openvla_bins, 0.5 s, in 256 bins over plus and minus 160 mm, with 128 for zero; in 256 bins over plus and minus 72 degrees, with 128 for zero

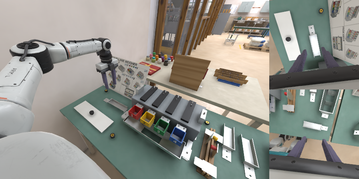R 418 274 102, 0 80 60, 81 35 -47, 63. L -161 -33 702, 1 80 60, 62 -48 62, 57. Base. Head 36 37. Camera 1372, 0 -80 -60

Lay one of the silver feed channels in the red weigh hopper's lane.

128 128 128 128 128 128 125 118 194 189 127 124 125 114 128 128 128 128 128
